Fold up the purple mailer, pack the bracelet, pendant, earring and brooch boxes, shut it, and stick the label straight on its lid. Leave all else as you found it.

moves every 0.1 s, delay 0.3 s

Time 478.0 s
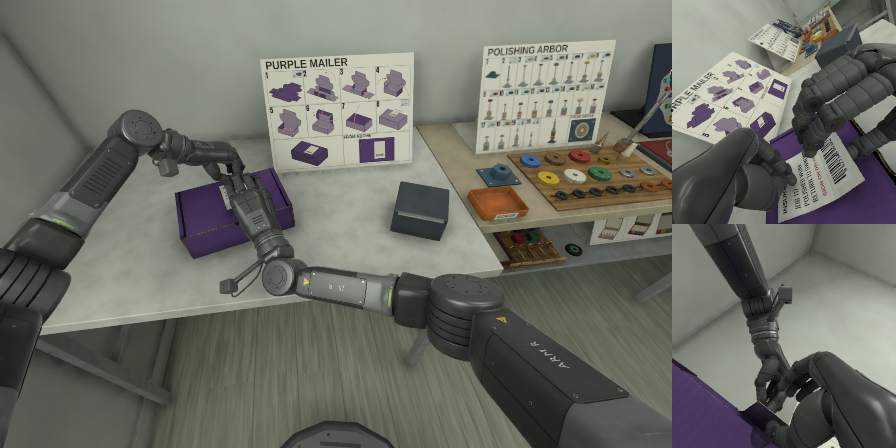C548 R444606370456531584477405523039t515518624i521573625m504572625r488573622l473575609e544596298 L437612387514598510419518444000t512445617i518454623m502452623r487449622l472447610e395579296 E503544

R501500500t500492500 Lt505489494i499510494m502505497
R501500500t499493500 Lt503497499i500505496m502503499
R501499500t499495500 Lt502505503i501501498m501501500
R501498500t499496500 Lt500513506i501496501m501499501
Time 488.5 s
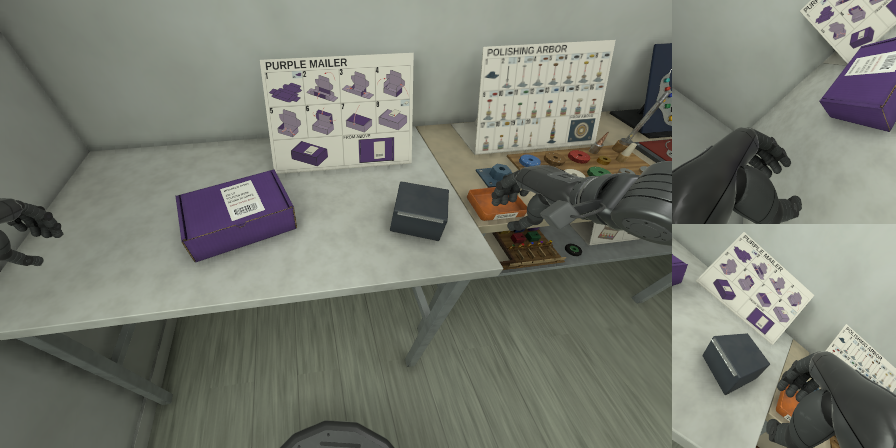C548 R576594346495597525479474594036t515521624i521573625m504573625r488573622l473575609e634549250 L372596329500598518500518402037t514479625i521427626m504428625r488427622l472425609e366523224 E503544

hold
hold
hold
hold
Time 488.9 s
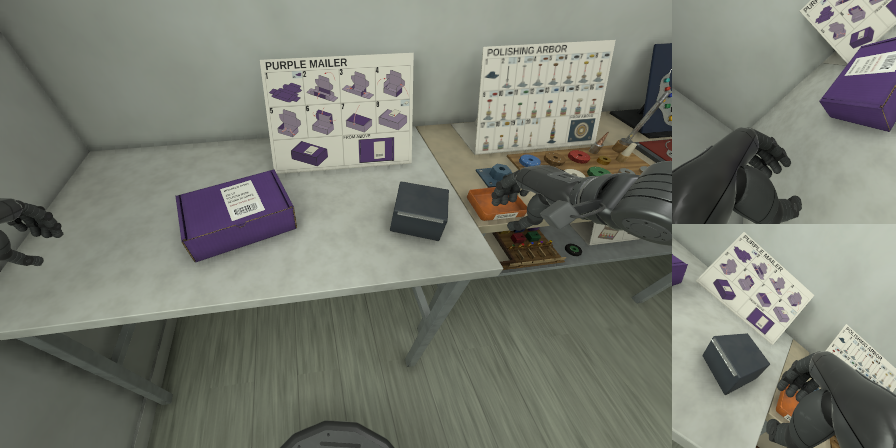C548 R576594346495597525479474594036t515521624i521573625m504573625r488573622l473575609e634549250 L372596329500598518500518402037t514479625i521427626m504428625r488427622l472425609e366523224 E503544

done
